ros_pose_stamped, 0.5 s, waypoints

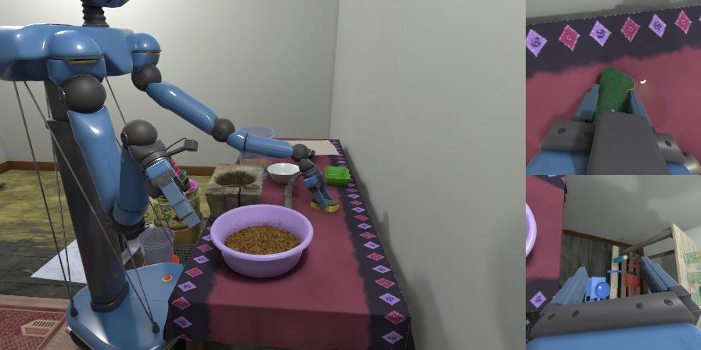R 450 -509 288, 60 -47 -65, 9 -76 64, 94. L 802 113 27, 50 -19 -84, -36 -93 0, 50. Camera 667 -1120 638, -9 92 -38, 100 9 0
right_pose: {position: {x: 0.4502, y: -0.5085, z: 0.2882}, orientation: {x: 0.894, y: 0.151, z: 0.282, w: 0.313}}
right_gripper: {position: 0.0940}
left_pose: {position: {x: 0.8017, y: 0.1131, z: 0.0272}, orientation: {x: 0.944, y: -0.173, z: 0.274, w: 0.052}}
left_gripper: {position: 0.0503}

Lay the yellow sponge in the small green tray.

right_pose: {position: {x: 0.4509, y: -0.5081, z: 0.2881}, orientation: {x: 0.894, y: 0.151, z: 0.282, w: 0.313}}
left_pose: {position: {x: 0.8063, y: 0.1403, z: 0.0247}, orientation: {x: 0.945, y: -0.172, z: 0.272, w: 0.050}}
left_gripper: {position: 0.0488}
